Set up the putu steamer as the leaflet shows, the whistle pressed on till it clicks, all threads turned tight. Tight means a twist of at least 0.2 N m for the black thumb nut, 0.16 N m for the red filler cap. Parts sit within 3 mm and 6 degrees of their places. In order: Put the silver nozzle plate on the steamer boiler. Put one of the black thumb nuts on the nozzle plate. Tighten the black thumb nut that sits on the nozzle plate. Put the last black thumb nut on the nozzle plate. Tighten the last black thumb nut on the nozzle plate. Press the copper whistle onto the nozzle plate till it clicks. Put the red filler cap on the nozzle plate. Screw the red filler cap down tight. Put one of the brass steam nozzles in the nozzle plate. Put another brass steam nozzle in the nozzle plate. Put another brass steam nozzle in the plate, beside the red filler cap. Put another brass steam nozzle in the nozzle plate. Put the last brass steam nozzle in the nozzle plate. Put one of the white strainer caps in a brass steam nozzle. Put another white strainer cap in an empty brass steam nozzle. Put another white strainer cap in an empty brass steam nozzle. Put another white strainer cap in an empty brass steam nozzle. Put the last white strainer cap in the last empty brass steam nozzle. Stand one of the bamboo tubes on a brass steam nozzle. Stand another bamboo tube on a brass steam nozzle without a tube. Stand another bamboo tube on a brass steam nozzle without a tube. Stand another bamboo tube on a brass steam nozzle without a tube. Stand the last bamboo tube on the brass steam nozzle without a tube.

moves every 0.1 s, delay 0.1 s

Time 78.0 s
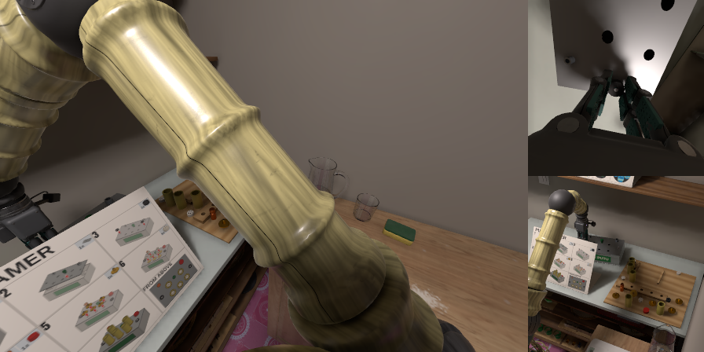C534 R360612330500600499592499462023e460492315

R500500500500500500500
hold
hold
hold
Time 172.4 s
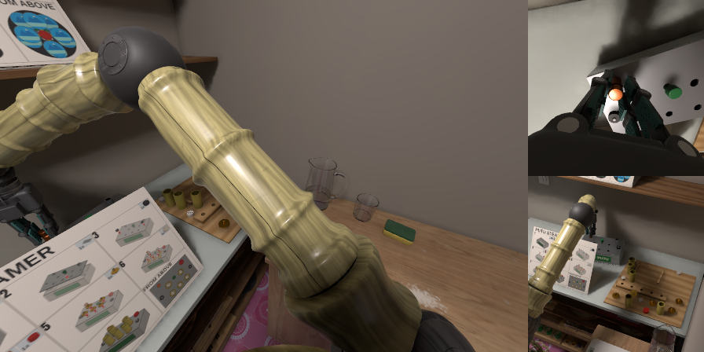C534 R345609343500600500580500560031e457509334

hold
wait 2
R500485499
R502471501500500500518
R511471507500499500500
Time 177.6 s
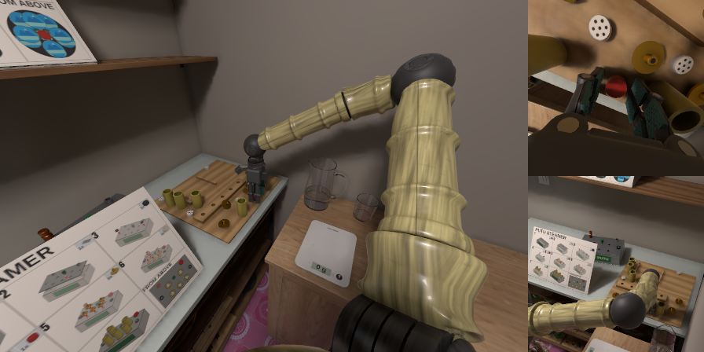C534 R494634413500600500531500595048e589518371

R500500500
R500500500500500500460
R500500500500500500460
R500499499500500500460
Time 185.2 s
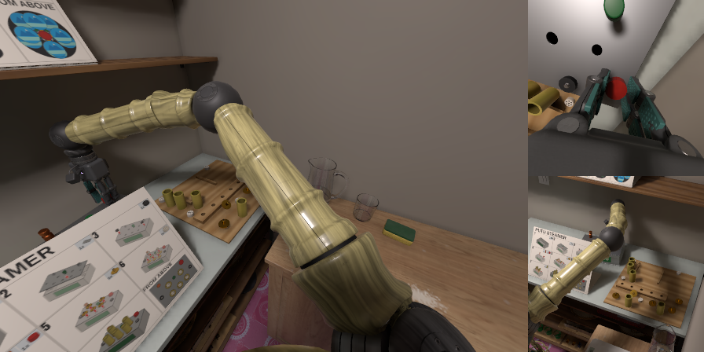C534 R359611386499600500408499539031e474530366

R500502500499554499500e495489490
R500502500500555499500
R500502500500554499500e493488488
R500502500499554499500
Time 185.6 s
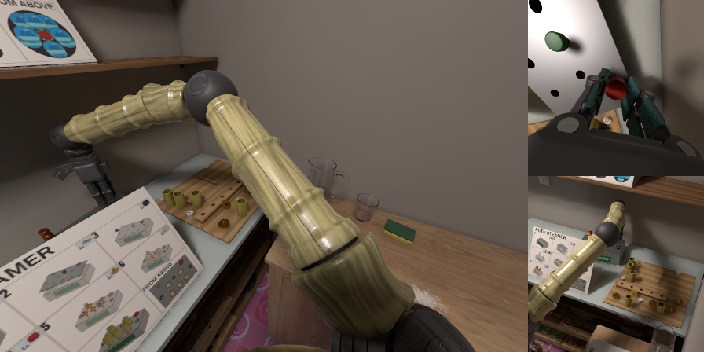C534 R359611386499600500466499594031e472524361

R500502500499554499500
R500501500499554499500e489488485
R500501500499554498500
R500501501499554499500e490490484
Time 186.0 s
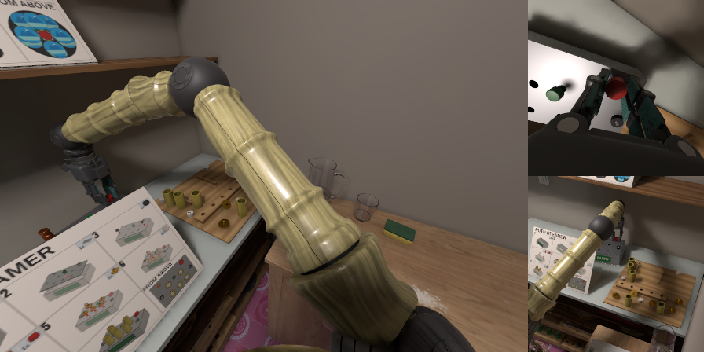C534 R359611386499600500547501588031e468518354

R500501501500554499500
R500501501500554499500e489490483
R500501501500554499500
R500501501500555499500
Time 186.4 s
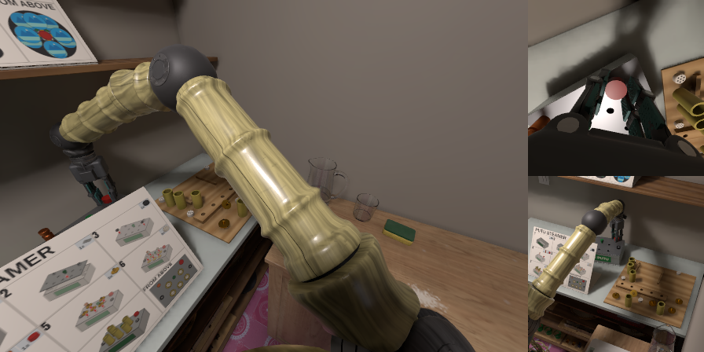C534 R359612386499600499597501526031e464513346

R500501501500554499500e487492479
R500501501500553499500
R500501501500554499500
R500501501500554498500e485496478
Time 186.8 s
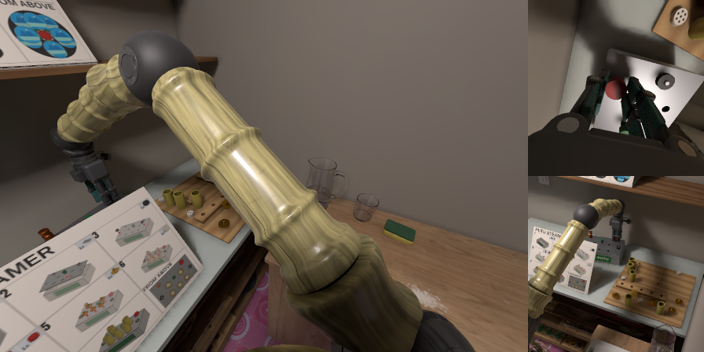C534 R359612386498600499584501446031e459509337

R500500501500554498500
R500500501500555499500
R500500501500554499500e485500478
R500500501500551499500
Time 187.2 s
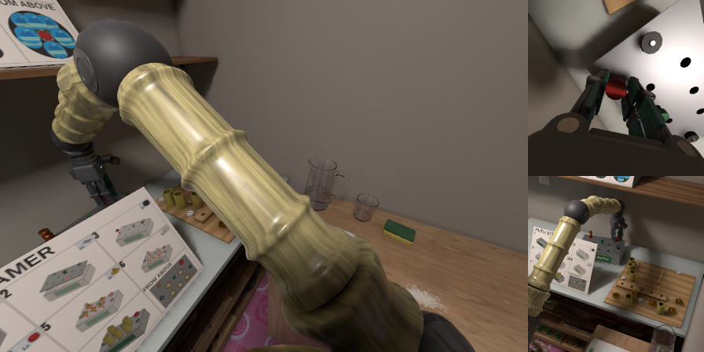C534 R359612386499600500527500404031e454508329

R500500501500533499500
hold
R500500501500502500500
hold
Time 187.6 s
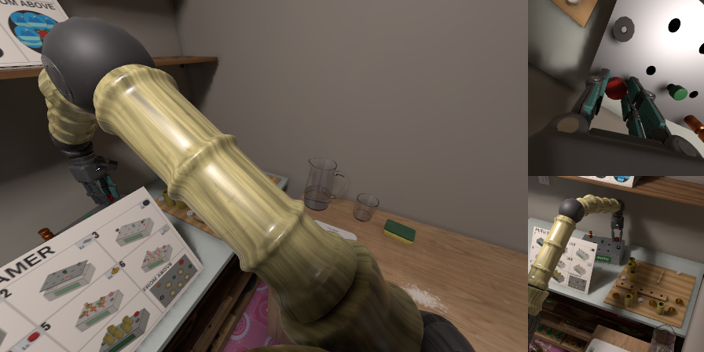C534 R359612385499600500487500401031e450508323

R500500500
hold
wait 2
R500500500500500500511
hold
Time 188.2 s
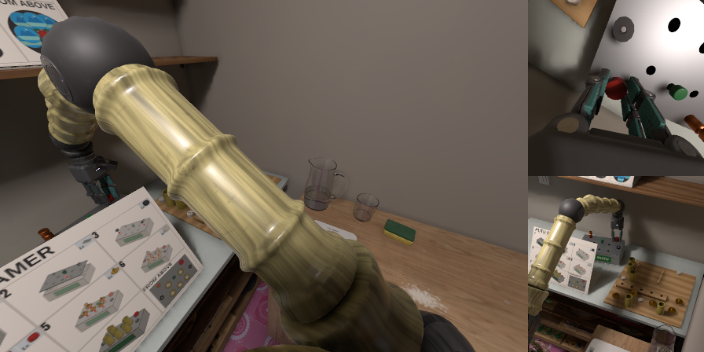C534 R359612385499600500487500401034e450508323

R500500501
hold
R500499500500499500500
R500499500500494500500
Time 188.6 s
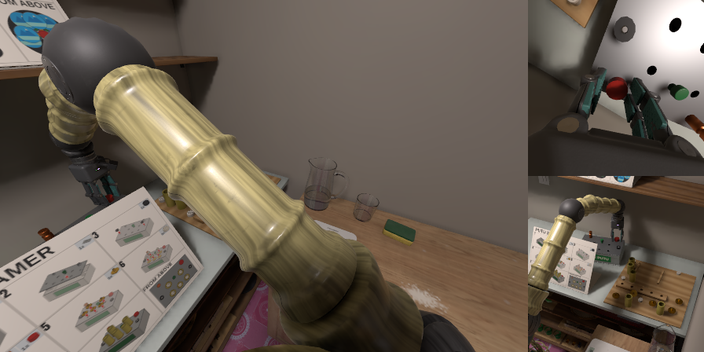C534 R359612386499600500487500401043e450508323

R500499500500487500500
R500500500500474500500
R500501499500459500500
R501500500500451500500
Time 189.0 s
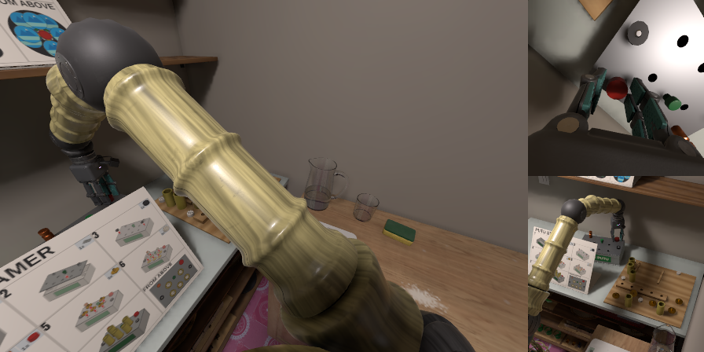C534 R359612386500600500527500404043e453508328

R501499500500449500500e515503524
R500499500500449500500
R500500500500449501500
R499501499500449501500
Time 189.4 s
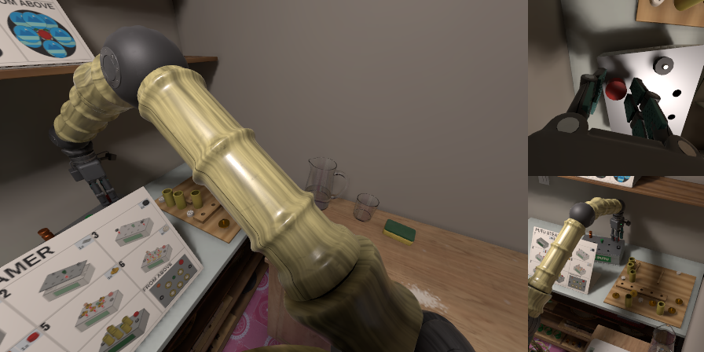C534 R359611386500600500582500442043e457509335

R500500499500449500500e513508523
R500500500500449500500
R500500500500449500500
R500500499500449500500
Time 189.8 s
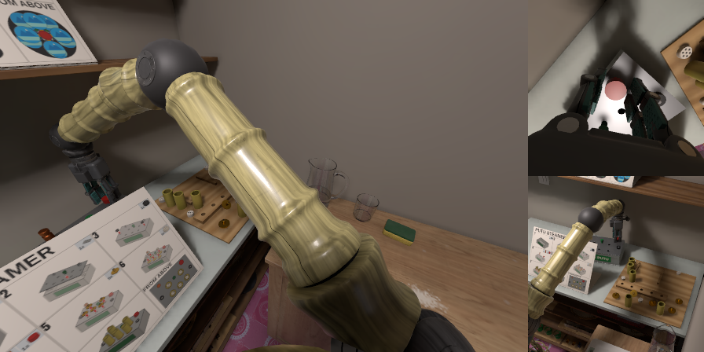C534 R359612386500600500596500527043e464513346

R500500499500449501500e512511520
R500500500500449501500
R500500501500449500500
R500500499500449500500e508514517
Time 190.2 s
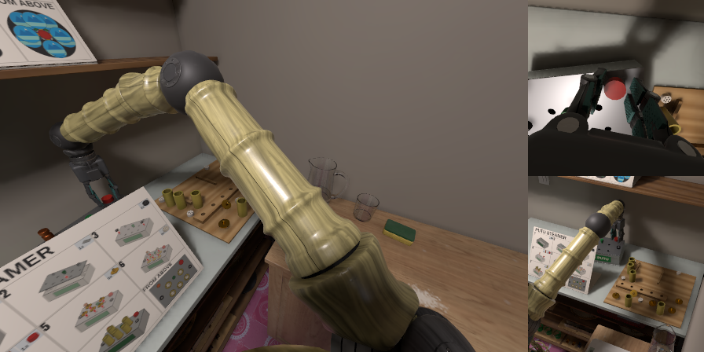C534 R359611386499600500557500582043e467516352

R500500499500449500500
R500500500500449501500
R500500500500449501500e508513515
R500500499500448500500
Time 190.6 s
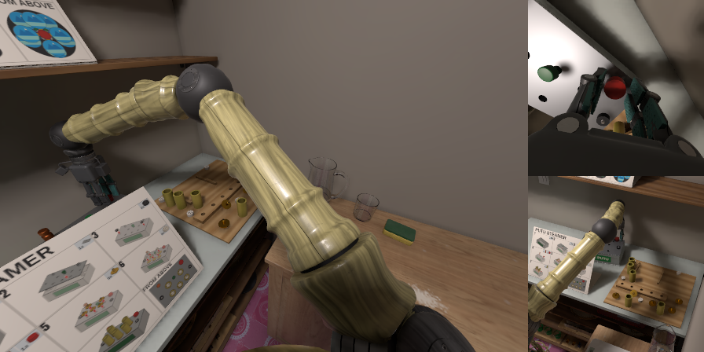C534 R359611386499600500473500596043e472524360

R500501500500449500500
R500500499500449501500e506514512
R500500499500449501500
R500500500500449501500
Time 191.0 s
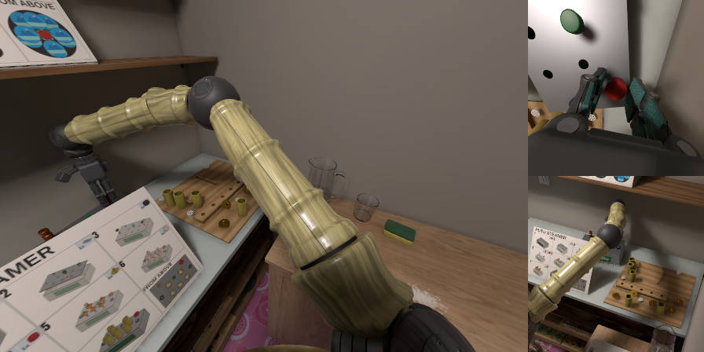C534 R359611386499600500413500549043e474529365

R500500499500449500500e504513509
R500500499500460500500
R500500501500474500500
R500500500500486500500
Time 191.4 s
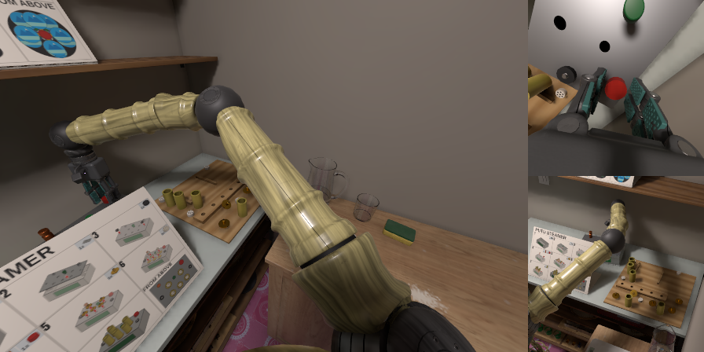C534 R359611386500600500400500495043e475533368

hold
hold
R500499500500500500483
hold
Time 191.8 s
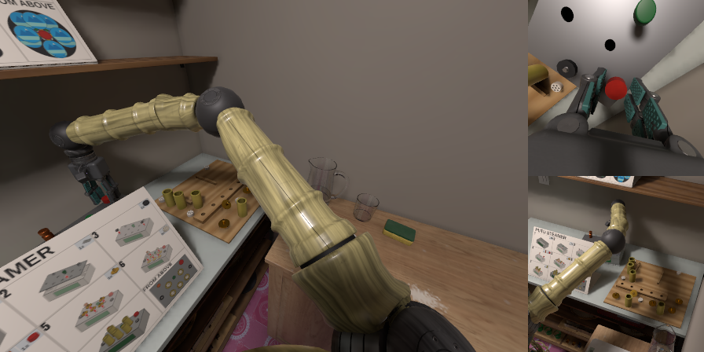C534 R359611386500600500401500486040e475534368

R500500499
hold
R500500499500501500500
R500500499500516500494e500498499
R500500499500536500500
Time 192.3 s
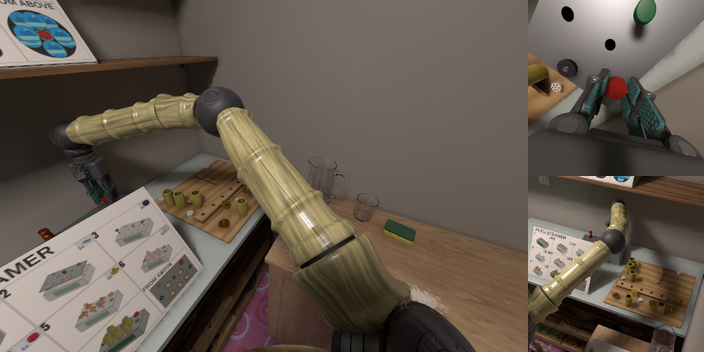C534 R359611386500600500401500487031e475534368

R500500499500547500500
R500500499500549499500e497489492
R500500499500549499500
R500500500500550499500
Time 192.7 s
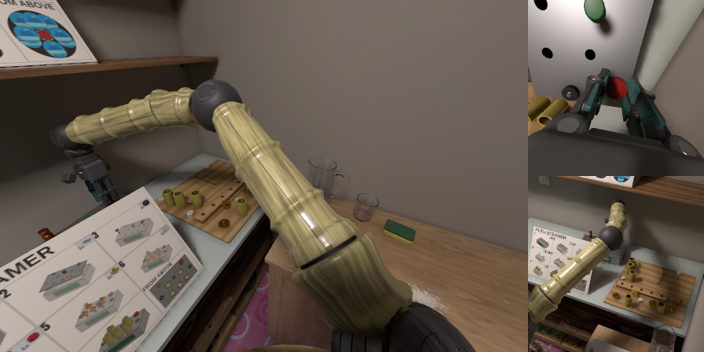C534 R359611386499600500412500548031e474530366

R500500500500551499500e494488489
R500500500500550499500
R500500500499549499500
R499500500499550499500e492490487
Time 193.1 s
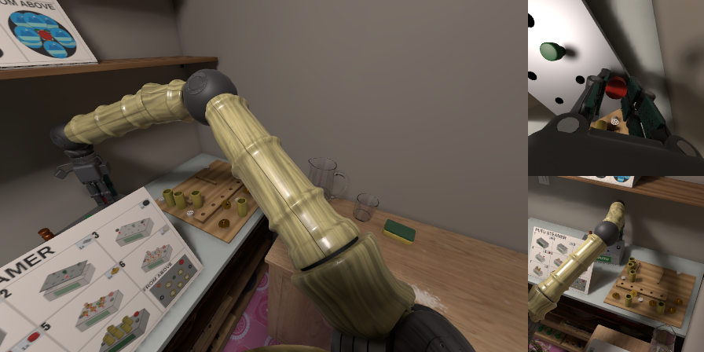C534 R359612386499600500480500598031e471522359

R499500500499550499500
R499500501499550499500
R499500501500550499500e491490486
R499500501500550499500
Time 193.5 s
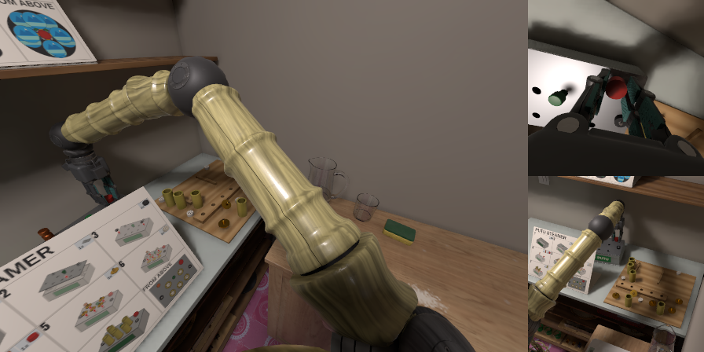C534 R359612386500600499545501589031e469518354

R500499501500550500500
R500499501500550499500e490490482
R500499501500550499500
R500499501501550499500
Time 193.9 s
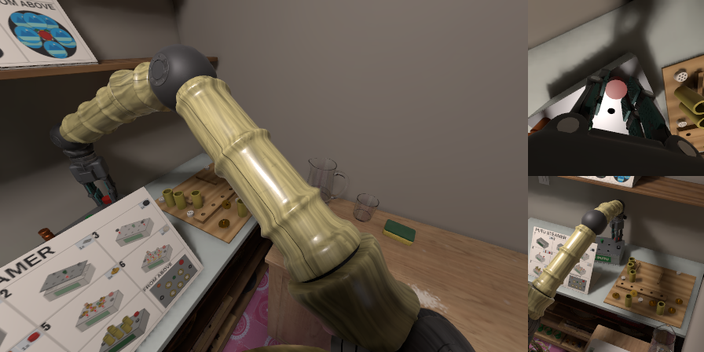C534 R359612386499600499597501525031e464513346

R500499501501551499500e488492481
R500499502500550499500
R500499502500550499500
R500499502500550499500
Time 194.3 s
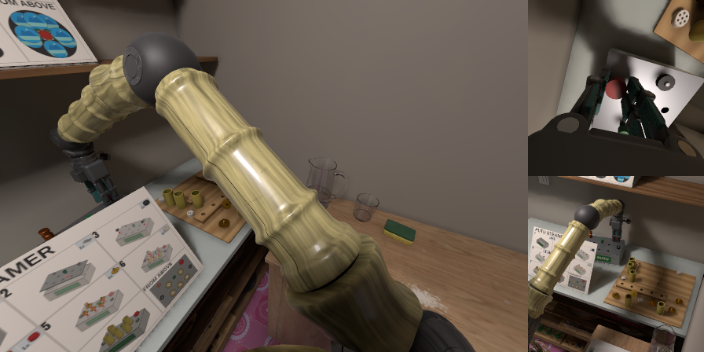C534 R359612385499600499591501459031e460510340

R500499501500550498500e486497479
R500499502500550498500
R501499502500550499500
R501498501500549499500
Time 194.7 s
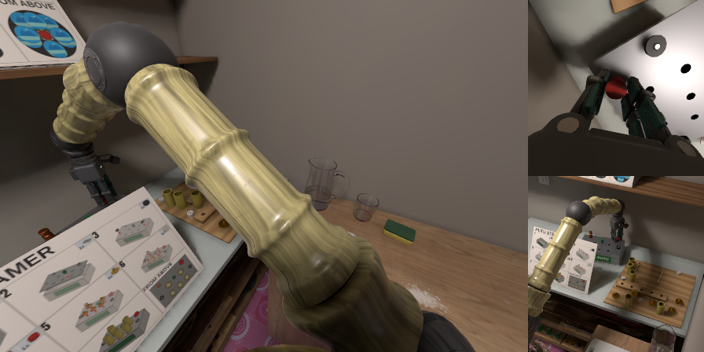C534 R359612385499600499528500404031e453508327

R500498501500534499500
R500498501500514499500
hold
hold
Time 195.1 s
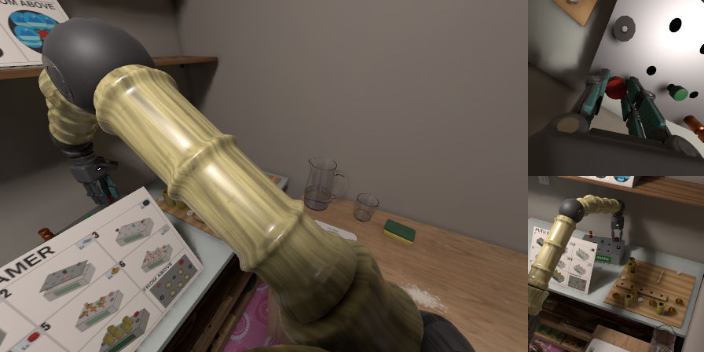C534 R359612385499600499488499401031e450508323

R500500500500500500500
hold
hold
hold
R500500500500500500500
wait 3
R500500500500500500511
R500499500
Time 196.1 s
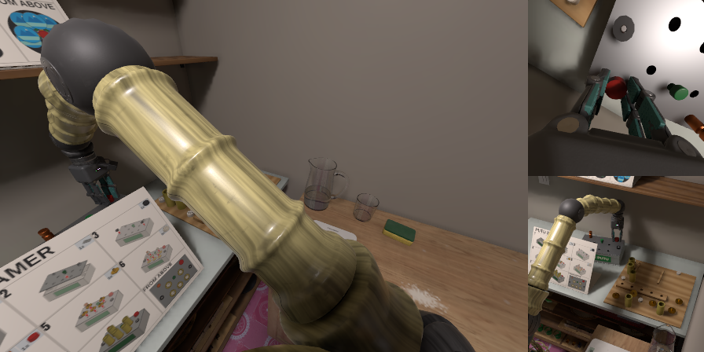C534 R359612385499600499487499401031e450508323

R501498501
hold
R500499500500499500500
R500500500500494500500
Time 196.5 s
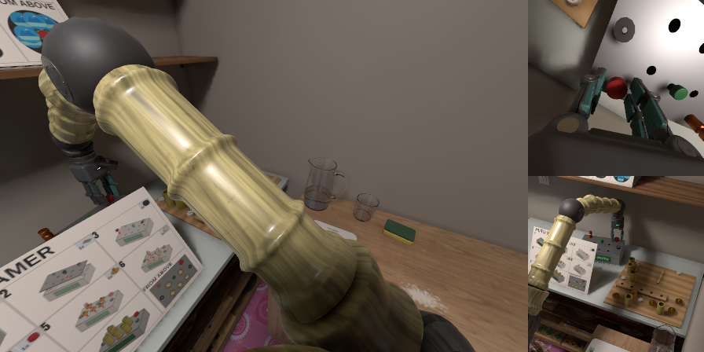C534 R359611386499600499488499401042e450508323

R500501500500486500500
R500501500500472500500
R500500500501457500500
R500500500501450500500e514501522
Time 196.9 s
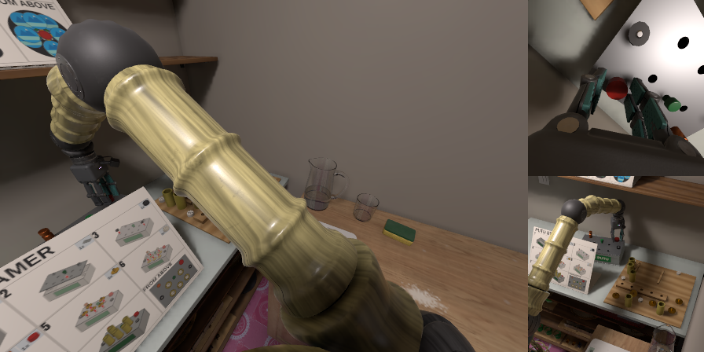C534 R359612386500600500520500402042e452508326

R500499499500450500500
R500499500499449500500
R500500500500449500500
R500500500500449501500
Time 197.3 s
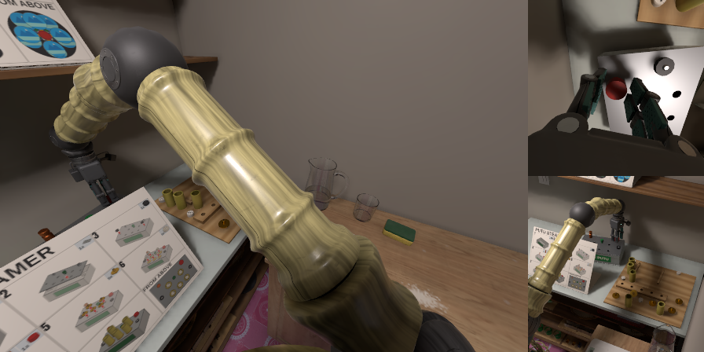C534 R359612386500600500583500444042e457509335

R500500499500449501500e514507523
R500500499500449500500
R500500500500449500500
R500500500500449500500
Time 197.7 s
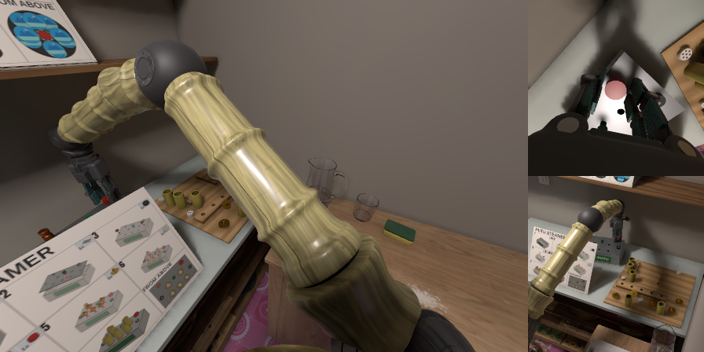C534 R359612386500600500598500520042e463512344

R500500499500449500500e512512520
R500500499500449501500
R500500500499449501500
R500500499500449500500
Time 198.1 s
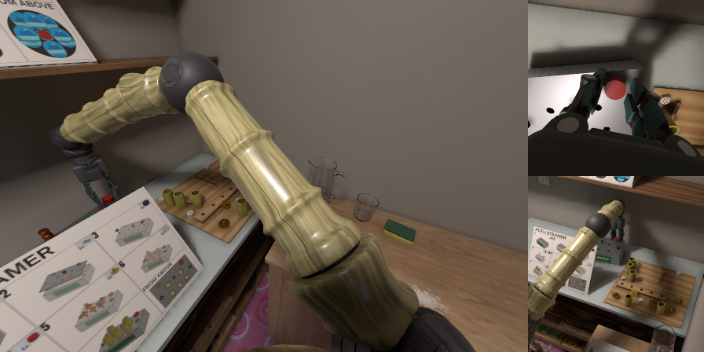C534 R359612386499600500556500583042e468517352

R500500500500449500500e508513515
R500500499500449500500
R501501500500449501500e508514515
R500500499500449501500
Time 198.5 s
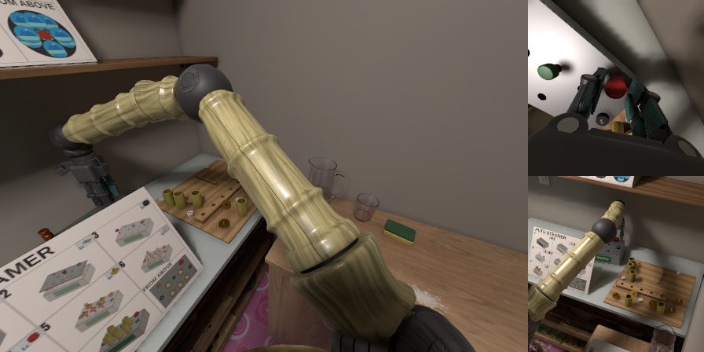C534 R359612386500600500471500596042e472523360

R500500500500449500500
R499499500500449500500e505514512
R500500499500449501500
R500500500500449501500
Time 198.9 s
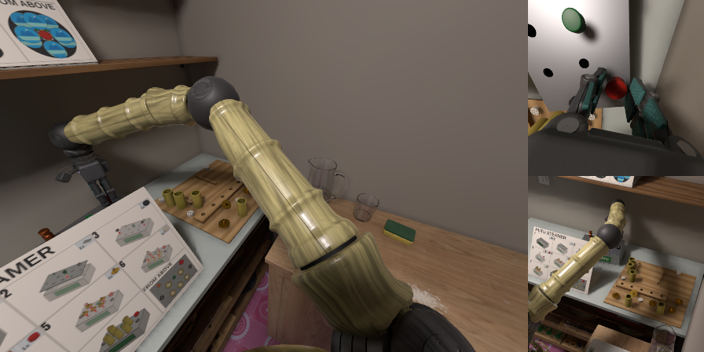C534 R359612386500600500412500547042e474530365

R500500499500450501500e504514509
R500500499500461500500
R500501500500475500500
R500501500500488500500
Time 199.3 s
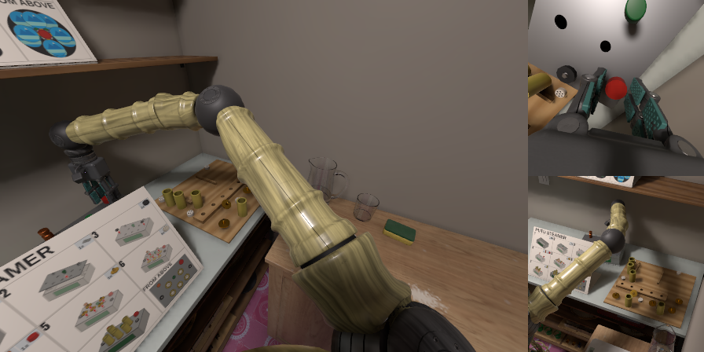C534 R359611386500600500400500490042e475533368

R500500499500496500500
hold
R500500500500500500484
hold
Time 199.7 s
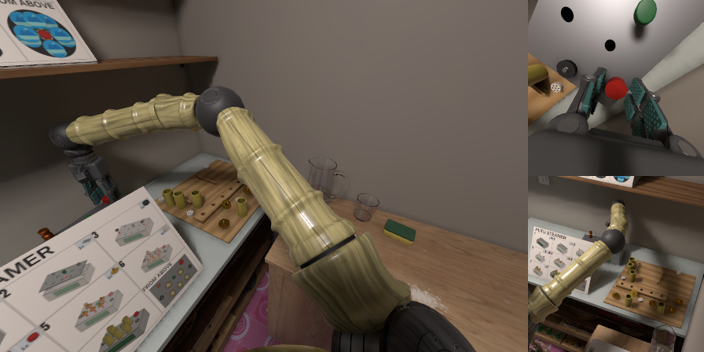C534 R359612386500600500401500486040e475534368

hold
hold
R500500500500502500500
R500500500500517500493
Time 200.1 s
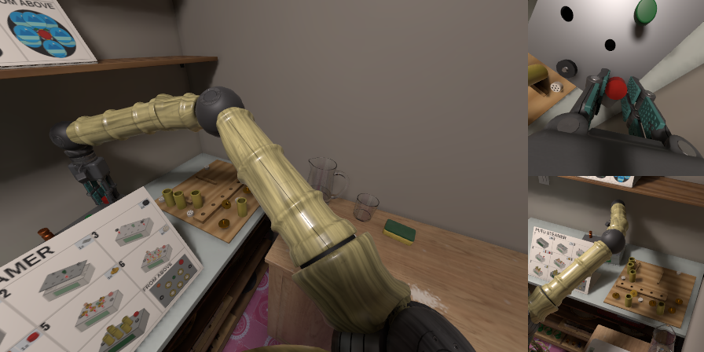C534 R359612386500600500401500487032e475534368

R500500500500537500504e498492496
R500500500500548499500
R500500500500550499500e496488491
R500500500500550499500
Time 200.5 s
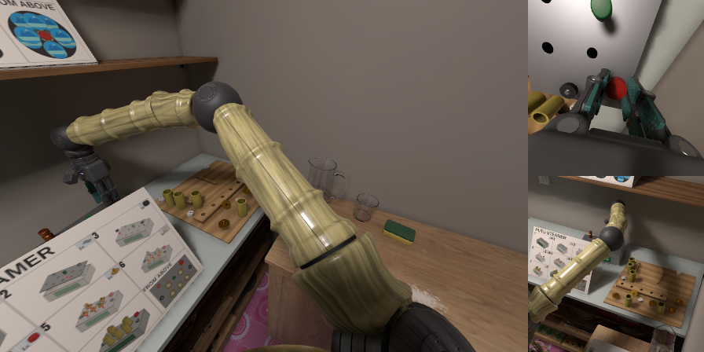C534 R359612386499600500413500550032e474529366

R500500500500550499500e494488489
R500500500500549499500
R500499500500550499500e493489489
R500499500499550499500
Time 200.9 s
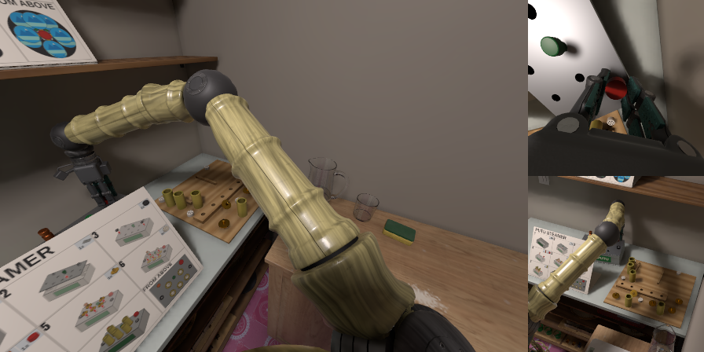C534 R359612386499600500472499596032e472524361

R500499500499550499500
R500499500499550499500
R500499501499550499500e491490486
R500499501500550499500
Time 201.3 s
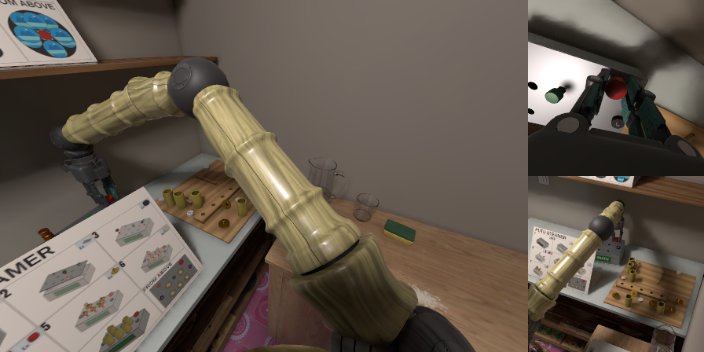C534 R359612386499600500538500593032e470519356

R500499501500550499500
R500499501500550499500e491491485
R500499501500550499500
R500499501500550499500
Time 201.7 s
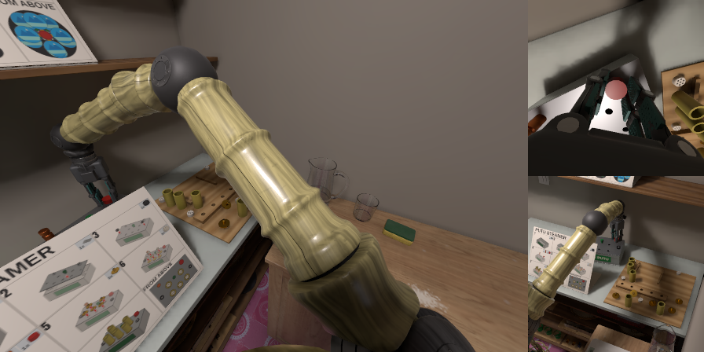C534 R359612386499600499591501541032e466515349

R500499501500550499500
R500499501501549499500e489492481
R500499501501550499500
R500498501500550499500
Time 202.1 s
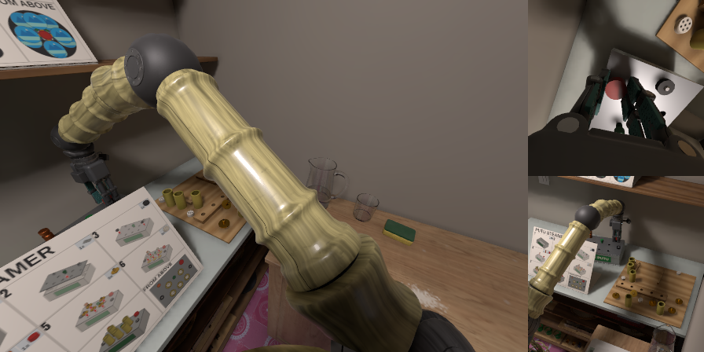C534 R359612385499600499594501466032e461511341

R500498501500550499500
R500498501500550498500e486497479
R500498501500550498500
R500498501500550499500
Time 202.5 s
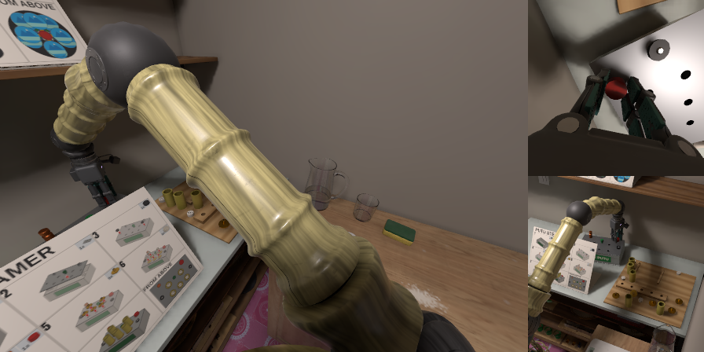C534 R359613385499600500535500406032e454508329

R500498501500548499500
R500498501500533499500
R500498501500513500500
hold
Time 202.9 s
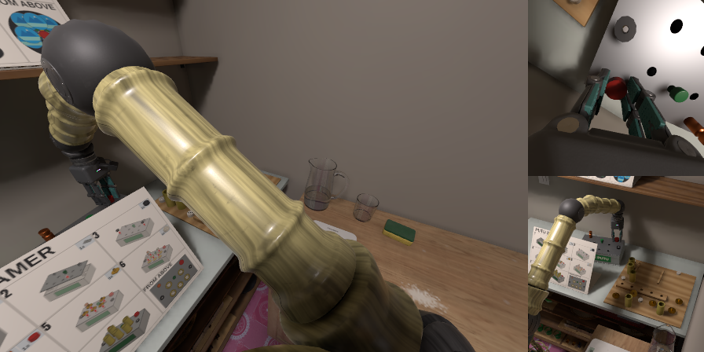C534 R359613385500600500487500401032e450508323

hold
R500500500500500500500
hold
hold
hold
R500500500500500500500
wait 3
R500500500500500500511
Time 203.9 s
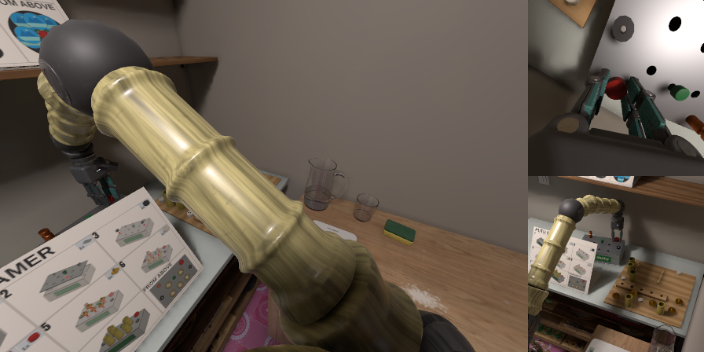C534 R359613385500600500486500401032e449508323

R500499501500499500500
R500498501
R500498500500499500500
R500499500500499500500
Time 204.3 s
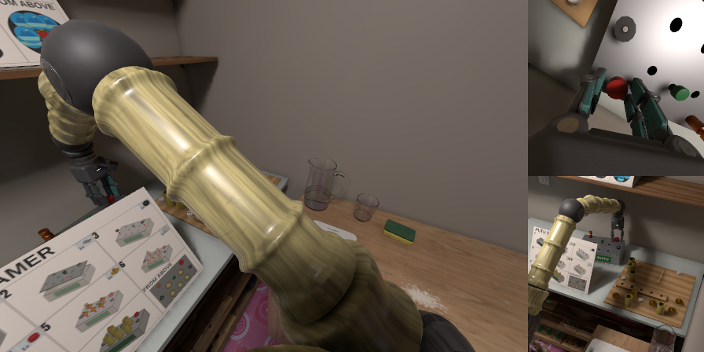C534 R359612386500600500488500401043e450508323

R501500500500493500500
R501501500500485500500
R500500500500471500500
R500500500500457500500
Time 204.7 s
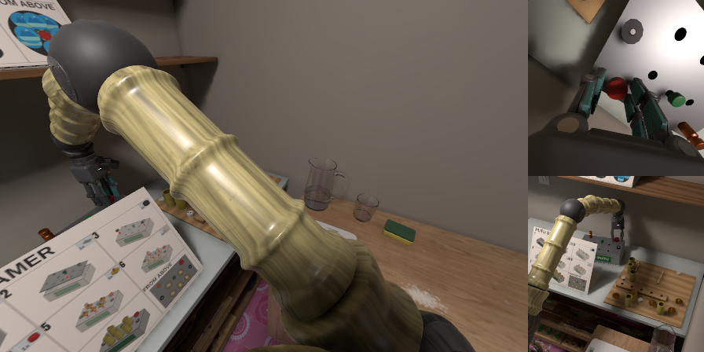C534 R359612386500600500513500401043e451508326

R500500500500451500500e514502522
R500500500500450501500
R500499500500450501500
R500500499500450500500
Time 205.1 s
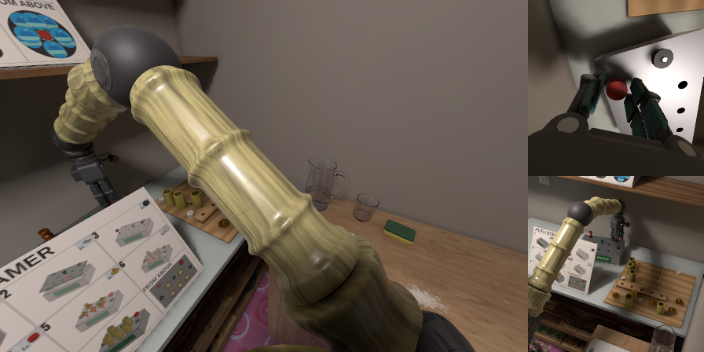C534 R359612386500600500578500437043e457509335

R500500499500450500500e513506522
R500500500500450500500
R500500500500449501500
R500500499500449501500e513509521
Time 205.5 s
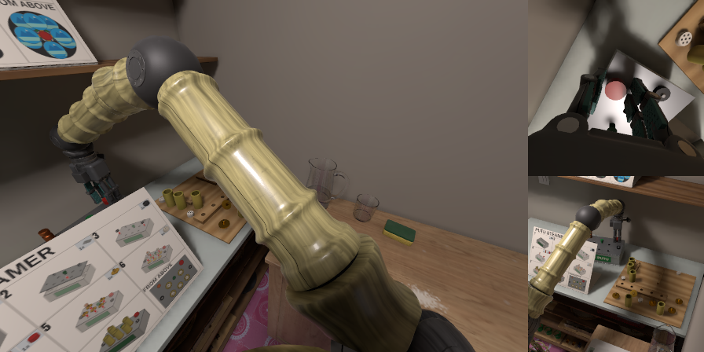C534 R359612386500600500600500499043e461511341

R500499499500450500500
R500500500500451500500
R500501500500450500500e510513519
R500500500500449500500
